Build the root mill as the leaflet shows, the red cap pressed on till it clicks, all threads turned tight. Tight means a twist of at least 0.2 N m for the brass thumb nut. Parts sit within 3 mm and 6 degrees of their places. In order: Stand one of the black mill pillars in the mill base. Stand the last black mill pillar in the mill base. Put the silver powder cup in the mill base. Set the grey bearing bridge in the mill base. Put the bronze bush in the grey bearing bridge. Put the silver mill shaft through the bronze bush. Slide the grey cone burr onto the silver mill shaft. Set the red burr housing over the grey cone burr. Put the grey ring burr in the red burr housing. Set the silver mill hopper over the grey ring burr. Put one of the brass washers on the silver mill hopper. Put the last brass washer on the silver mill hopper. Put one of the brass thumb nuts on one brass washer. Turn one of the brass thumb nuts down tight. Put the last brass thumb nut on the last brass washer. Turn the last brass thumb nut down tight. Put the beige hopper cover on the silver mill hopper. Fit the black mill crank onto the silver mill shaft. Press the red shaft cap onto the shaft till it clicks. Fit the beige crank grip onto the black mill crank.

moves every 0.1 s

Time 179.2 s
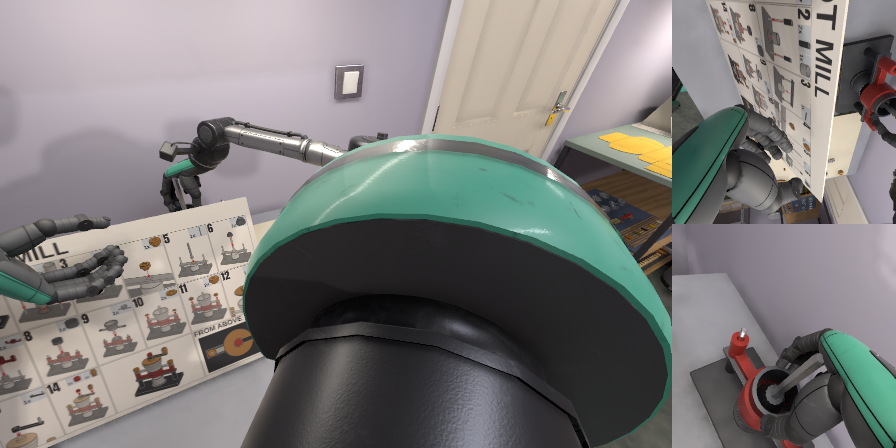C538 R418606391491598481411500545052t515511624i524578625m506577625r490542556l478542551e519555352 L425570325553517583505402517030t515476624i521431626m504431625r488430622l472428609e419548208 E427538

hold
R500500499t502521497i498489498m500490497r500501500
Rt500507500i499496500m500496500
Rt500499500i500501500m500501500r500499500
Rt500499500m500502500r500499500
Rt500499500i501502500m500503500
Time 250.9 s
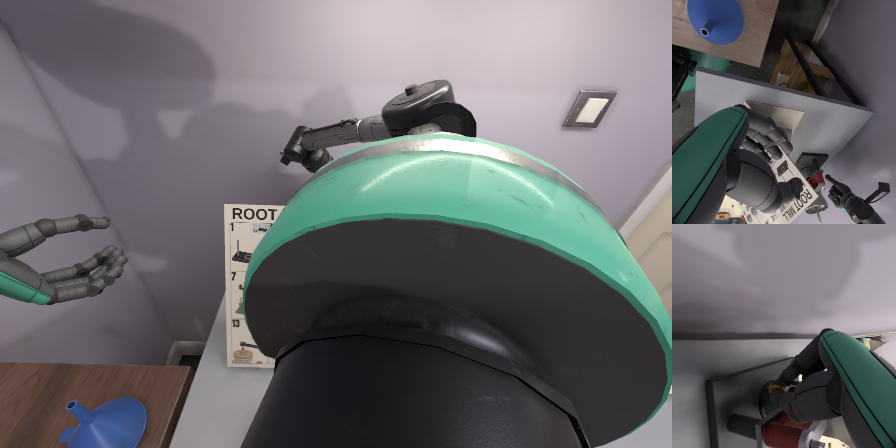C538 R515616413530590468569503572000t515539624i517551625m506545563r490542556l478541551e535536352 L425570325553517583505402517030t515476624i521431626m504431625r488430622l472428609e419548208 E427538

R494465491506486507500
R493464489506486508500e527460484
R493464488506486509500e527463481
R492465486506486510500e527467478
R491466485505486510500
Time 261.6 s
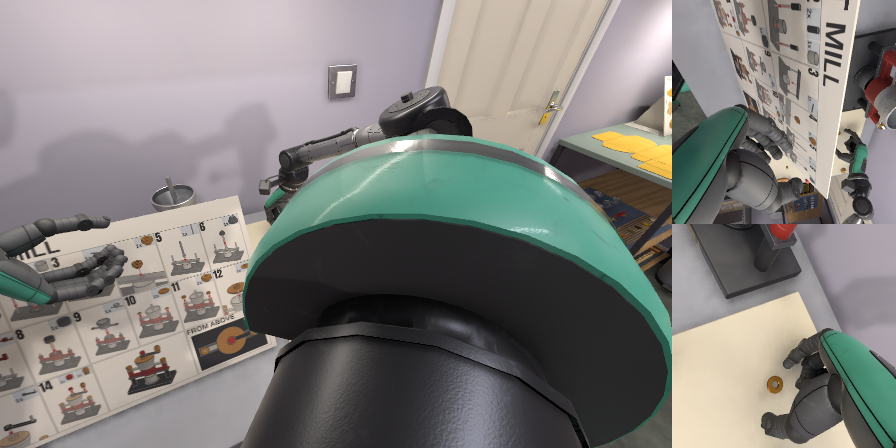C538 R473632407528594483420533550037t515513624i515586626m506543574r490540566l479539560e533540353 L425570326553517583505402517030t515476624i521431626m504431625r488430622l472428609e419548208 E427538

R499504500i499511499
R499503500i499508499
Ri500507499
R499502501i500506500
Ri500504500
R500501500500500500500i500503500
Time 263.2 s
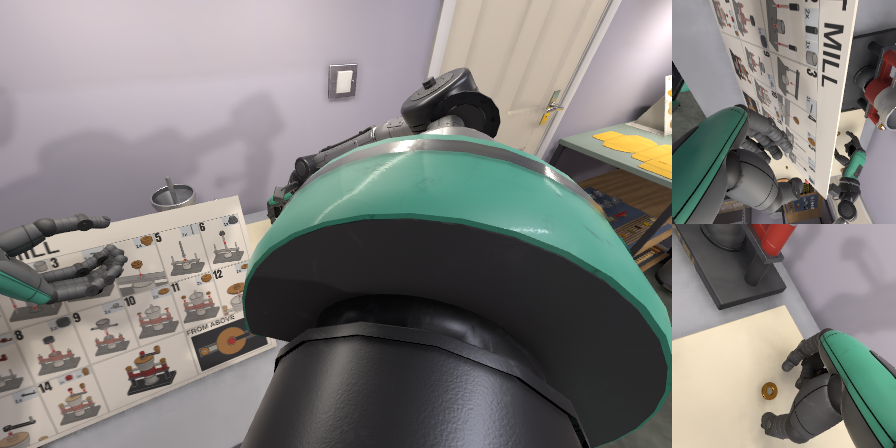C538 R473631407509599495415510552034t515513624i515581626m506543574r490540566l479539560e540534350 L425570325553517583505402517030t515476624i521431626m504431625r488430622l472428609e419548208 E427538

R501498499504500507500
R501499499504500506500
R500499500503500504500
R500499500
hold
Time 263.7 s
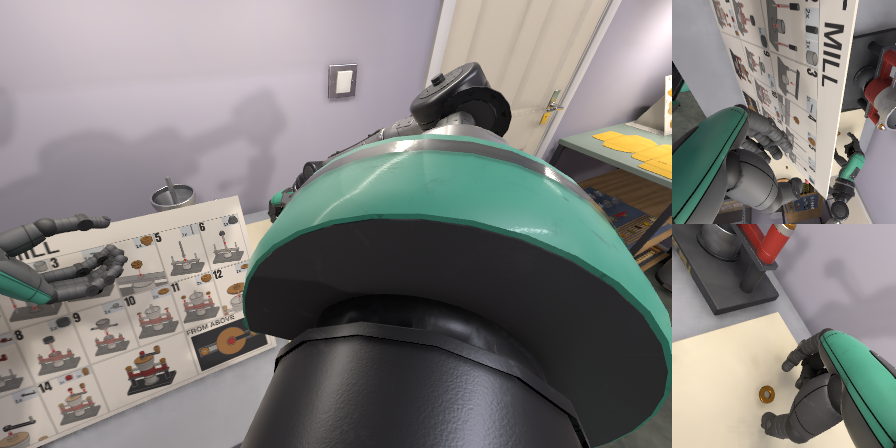C538 R472630407500600500415500552034t515513624i515581626m506543574r490540566l479539560e543532349 L425570325553517583505402517030t515476624i521431626m504431625r488430622l472428609e419548208 E427538

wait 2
Ri500501500
Rt500495501i500506501
Rt500486501i500515500
Rt500480500i500520499
Rt500481498i500516498
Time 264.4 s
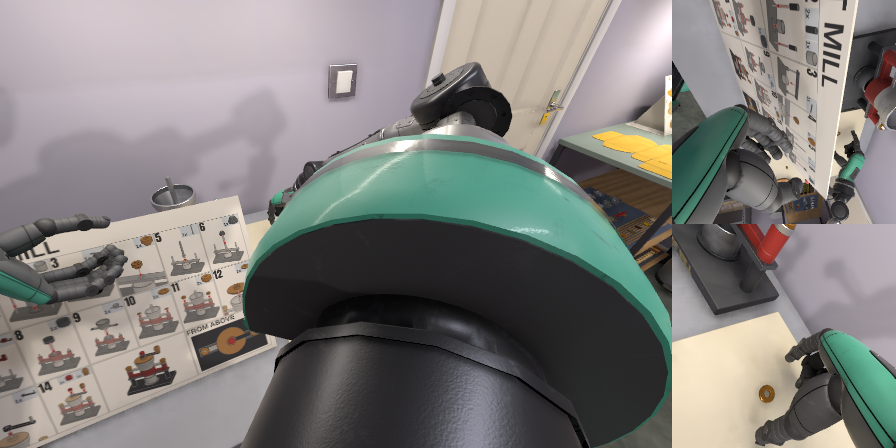C538 R472630407500600500415500552061t515495625i515600625m506543574r490540566l479539560e543532349 L425570325553517583505402517030t515476624i521431626m504431625r488430622l472428609e419548208 E427538

Ri501510498
hold
hold
hold
Rt500509501i499495501
Rt500515502i499490502
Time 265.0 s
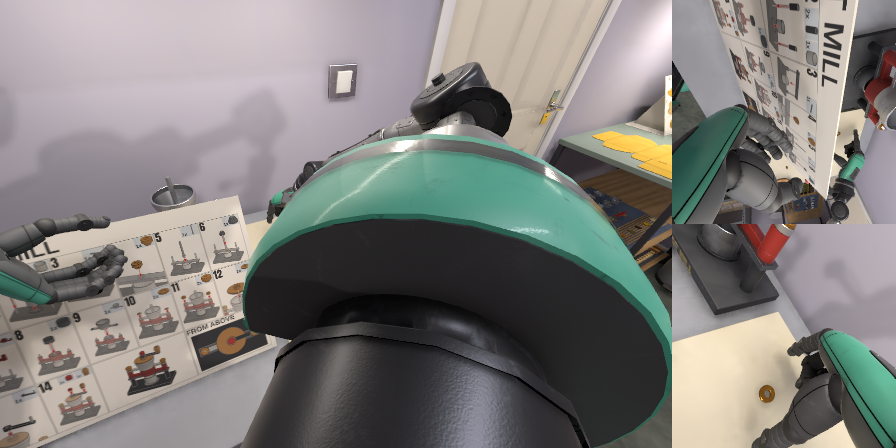C538 R472630407500600500415500552068t515490623i515604624m506543574r490540566l479539560e543532349 L425570325553517583505402517030t515476624i521431626m504431625r488430622l472428609e419548208 E427538

Rt500514499i499488501
Rt500512493i500487495
Rt500511485i500489491
Rt501510485i501489484
Rt501509489i501489487
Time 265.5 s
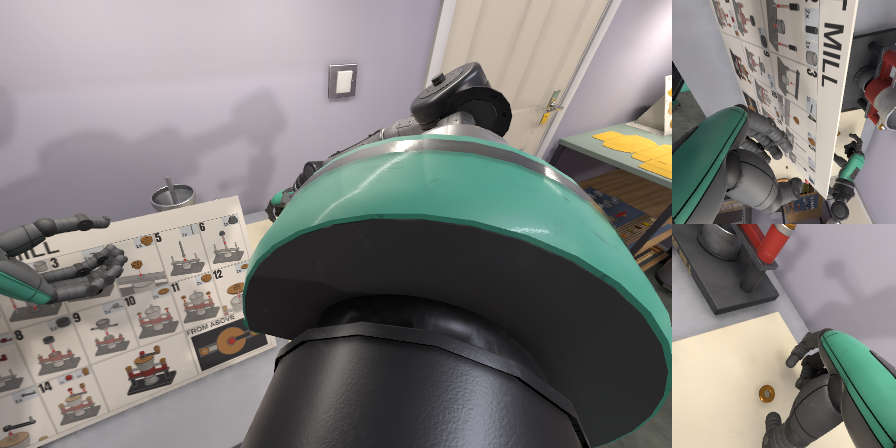C538 R472630407500600500415500552035t515513611i515582615m506543574r490540566l479539560e543532349 L425570325553517583505402517030t515476624i521431626m504431625r488430622l472428609e419548208 E427538

Rt501505495i502490492
Rt500503498i500497498
Rt501505500i501496500
hold
hold
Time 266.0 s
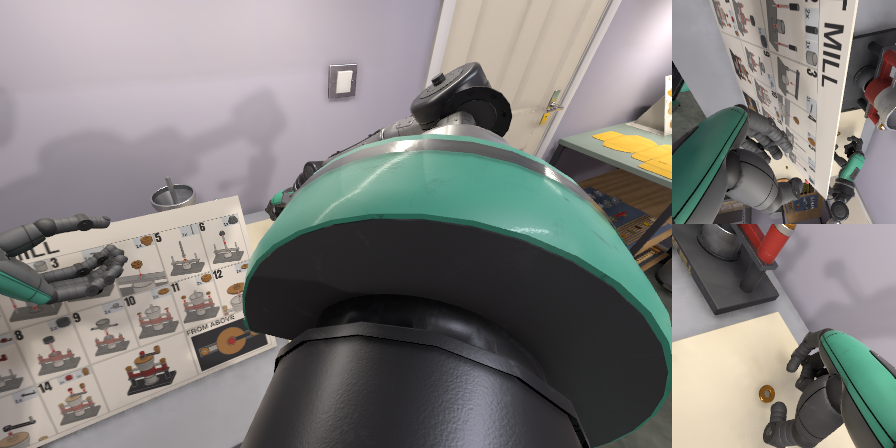C538 R472630407500600500415500552021t517522607i517572608m506543574r490540566l479539560e543532349 L425570325553517583505402517030t515476624i521431626m504431625r488430622l472428609e419548208 E427538

Rt500498500
Rt499500499i500497499m500500499r500500499l500500499
Rt500501500i500499500m500500501r500499500l500501500
Rt500501500i500498500m500501500r500499500
Rt500501500i499501500m500500501r500500501l500500501
Ri500501500
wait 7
R500499499
hold
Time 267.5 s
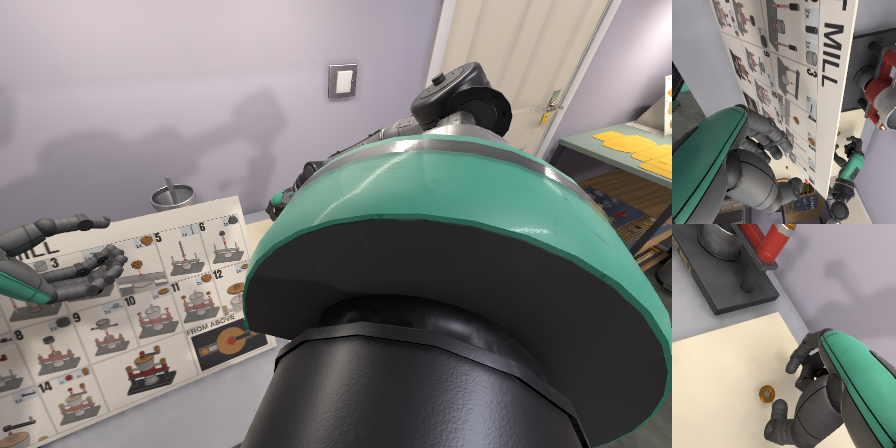C538 R472630407500600500415500552019t517523606i517570608m506543575r490540566l479539560e543532349 L425570325553517583505402517030t515476624i521431626m504431625r488430622l472428609e419548208 E427538

R500499500
hold
R500501500
R500503500
R500504500
R500504501
R501504501
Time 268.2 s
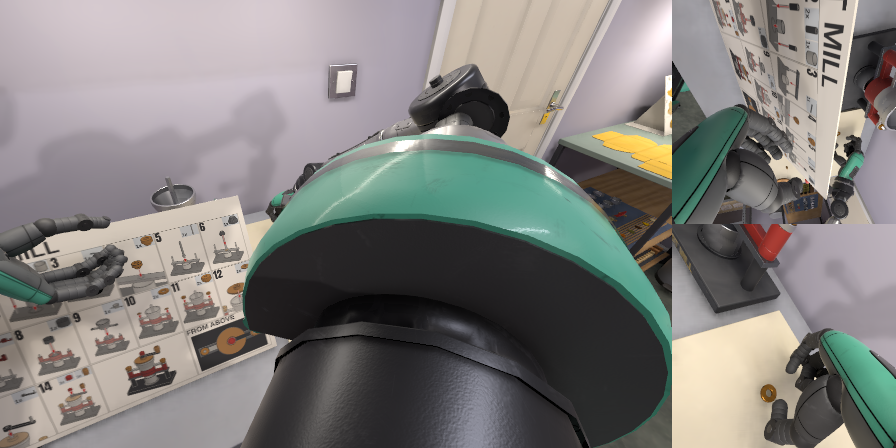C538 R472632407500600500415500552019t517523606i517570608m506543575r490540566l479539560e542533349 L425570325553517583505402517030t515476624i521431626m504431625r488430622l472428609e419548208 E427538

R501504501
R501504500
R501503500
R501502501
R500502501
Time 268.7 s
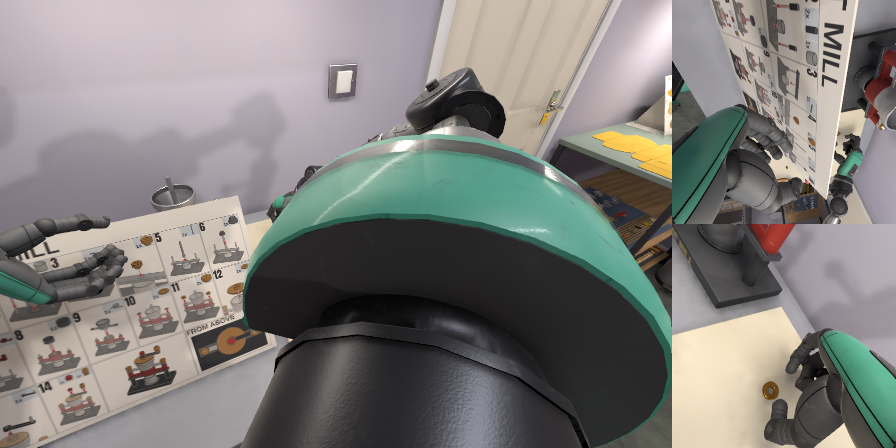C538 R473634408500600500415500552019t517523606i517570608m506543575r490540566l479539560e542534350 L425570325553517583505402517030t515476624i521431626m504431625r488430622l472428609e419548208 E427538

R500501500
hold
hold
R500500500
R500502500
R500504500
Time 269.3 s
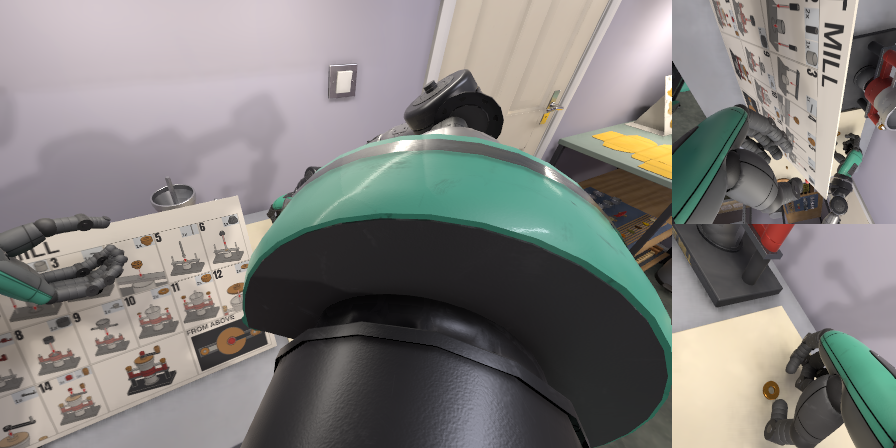C538 R473635408500600500415500552019t517523606i517570608m506543575r490540566l479539560e541534350 L425570325553517583505402517030t515476624i521431626m504431625r488430622l472428609e419548208 E427538

R500505500
R500505500500501501500
R500505500
R500505500
R500505501
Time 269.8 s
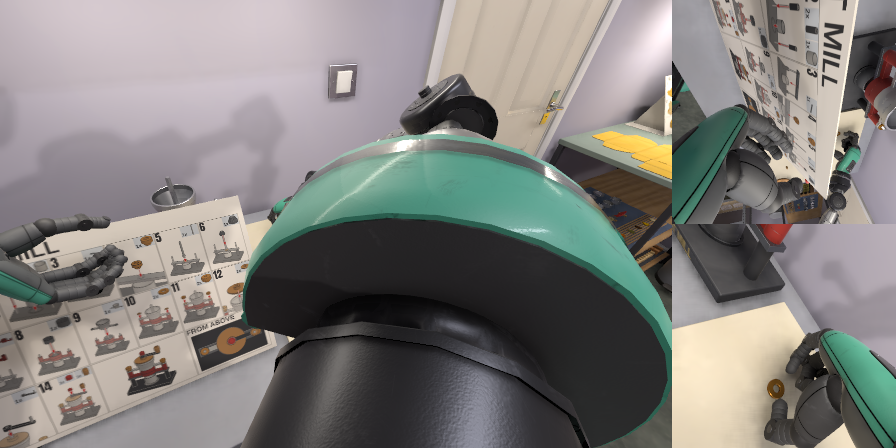C538 R473638408499600500415500553019t517523606i517570608m506543575r490540566l479539560e540536350 L425570325553517583505402517030t515476624i521431626m504431625r488430622l472428609e419548208 E427538

R500506500
R500506500
R500506500
R500505500
R500505500
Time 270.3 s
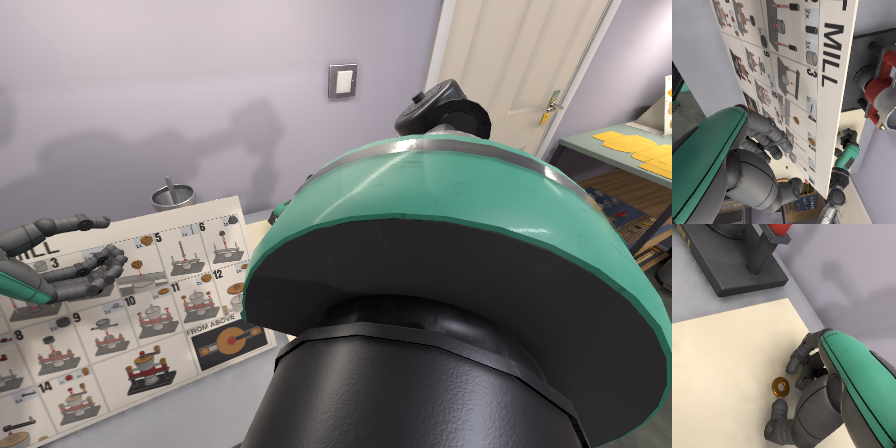C538 R473640408499600500415499553019t517523606i517570607m506543575r490540566l479539560e539538351 L425570325553517583505402517030t515476624i521431626m504431625r488430622l472428609e419548208 E427538

R500500500
Ri499501501
hold
R500500500
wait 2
Rt501501500i500500501
Rt501505500i501496500
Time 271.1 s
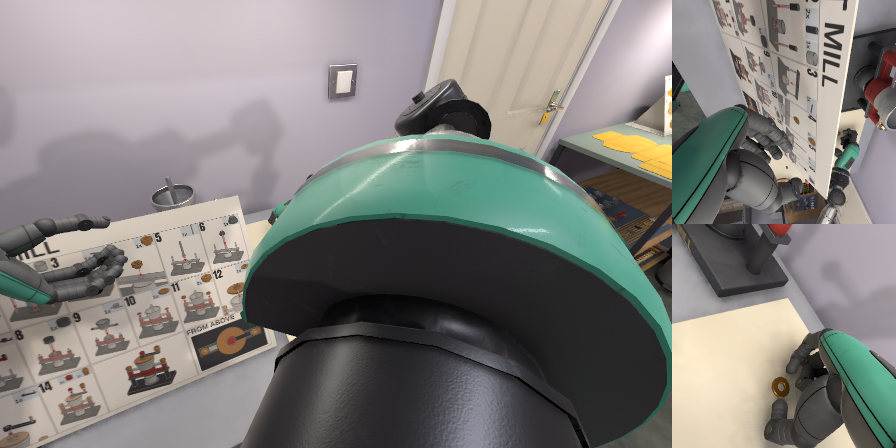C538 R473640408499600500415499553019t517523606i517570607m506543575r490540566l479539560e539538351 L425570326553517583505402517030t515476624i521431626m504431625r488430622l472428609e419548208 E427538

Ri501495500
Ri500495500
Rt500502500i500496500
Ri500496500
Rt500502500i501496500
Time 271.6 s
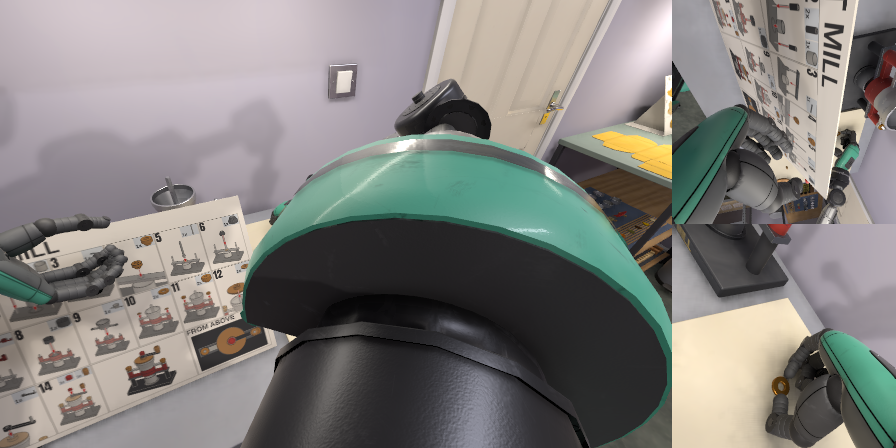C538 R473640408499600500415499553010t517529606i518563607m506543575r490540566l479539560e539538351 L425570325553517583505402517030t515476624i521431626m504431625r488430622l472428609e419548208 E427538

Rt500503500i500496500
Rt500502500i500500501
Rt500501499i500499499m500500499r500500499l500500499
R500501499t500503498i500497498m500500497r500500497l500500497
hold
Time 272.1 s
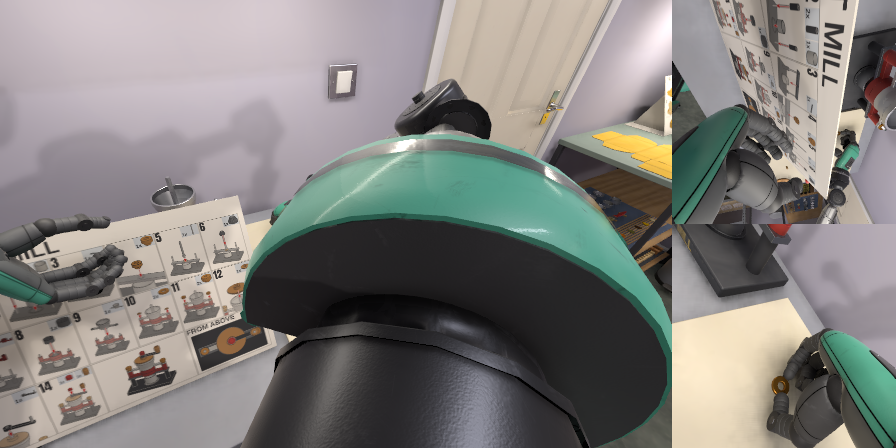C538 R473640408499600500415499553008t517530606i518562607m506543573r490540565l479539559e539538351 L425570326553517583505402517030t515476624i521431626m504431625r488430622l472428609e419548208 E427538

R500501500t501504499i501495499m500500497r500500497l501500497
Ri501494498m500500497r500500497
Rt500504498m500500497r500500497l501501498
Rt500505498i501493497m500500497r500500497l500500498
hold
Rm500500497r500500497l500500498
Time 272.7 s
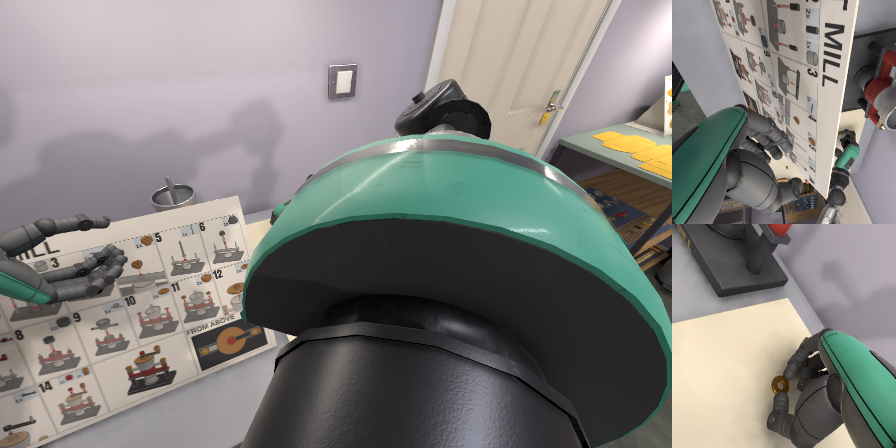C538 R473640408499600500415499553007t518531606i518562608m506543568r490540560l479539554e539538351 L425570326553517583505402517030t515476624i521431626m504431625r488430622l472428609e419548208 E427538

hold
Rm500500497r500501498l500501498
hold
hold
Rm500501498r499501499l500501499
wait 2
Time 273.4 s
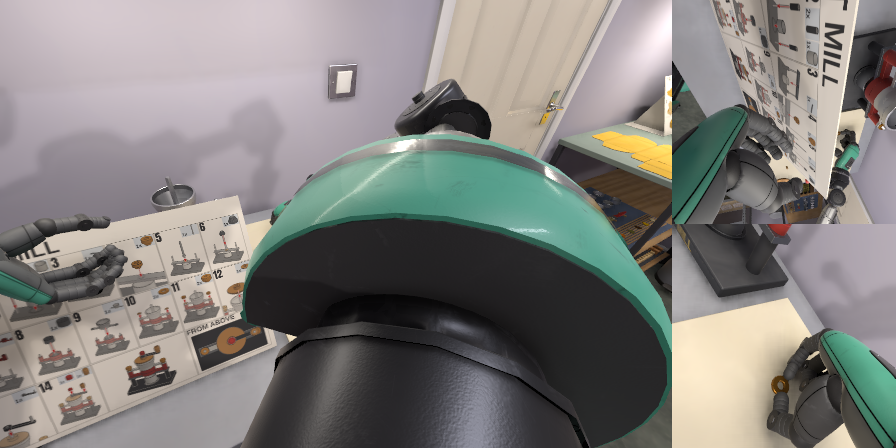C538 R473640408499600500415499553008t518531606i518562608m506544563r490541557l478541551e539538351 L425570326553517583505402517030t515476624i521431626m504431625r488430622l472428609e419548208 E427538

R500498500m500501500r500502499
R500496500500499499500
R499491500
R500488500
R500488500
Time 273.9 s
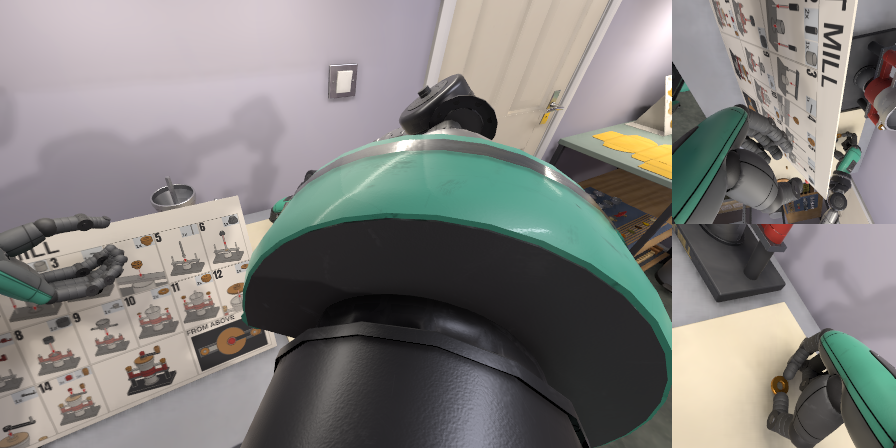C538 R473637408500600500415500552008t518531607i518562608m506545563r490543556l478541551e540536350 L425570325553517583505402517030t515476624i521431626m504431625r488430622l472428609e419548208 E427538

R500491499
hold
hold
hold
R498494500
R496486499
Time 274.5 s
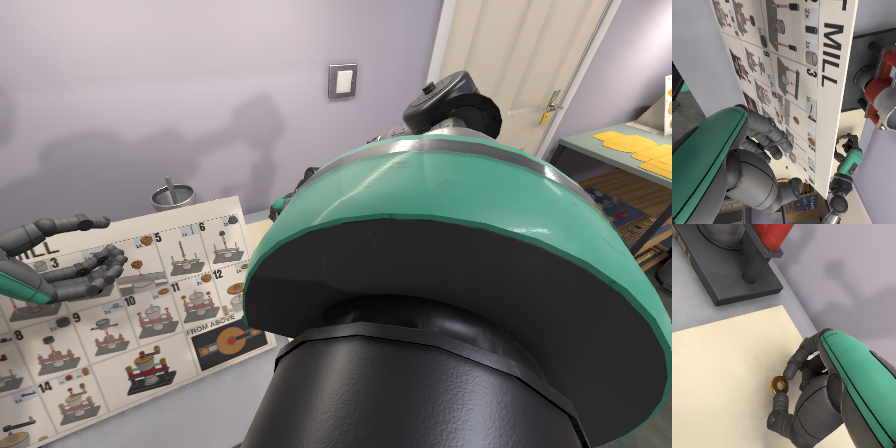C538 R472634408500600500415500552008t518531607i518562608m506545563r490543556l478541551e541535350 L425570325553517583505402517030t515476624i521431626m504431625r488430622l472428609e419548208 E427538

R490476495500499500500
R482468491500498500500
R474463488501497500500
R469461484501497500500
R468460479500496500500
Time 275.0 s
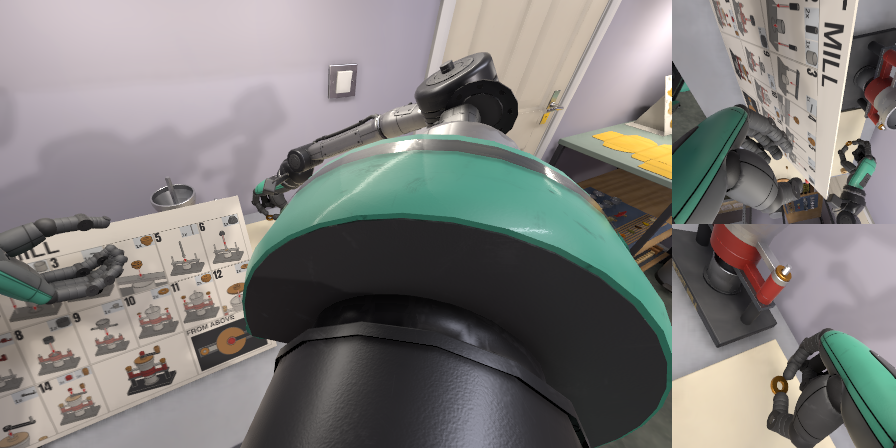C538 R462618403500600501413499549008t518531607i518562608m506545563r490543556l478541551e543529349 L425570326553517583505402517030t515476624i521431626m504431625r488430622l472428609e419548208 E427538

R470461477500496500500
R470463474501496500500
R469466472501496500500
R465469472500497500500
R461473473500497500500
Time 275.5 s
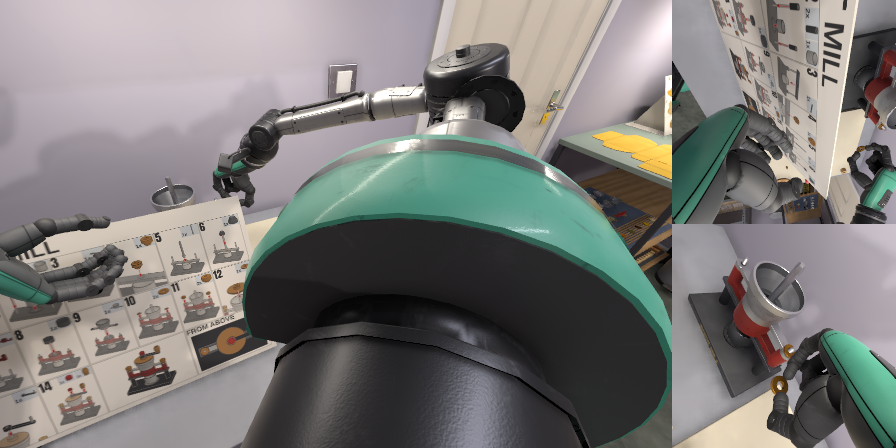C538 R446600391500600503410499544008t518531607i518562608m506545563r490543556l478541551e543526348 L425570326553517583505402517030t515476624i521431626m504431625r488430622l472428609e419548208 E427538

R457478475501496500500
R455482477501496500500
R452485480501496501500
R450488483501496501500
R449493487501496500500
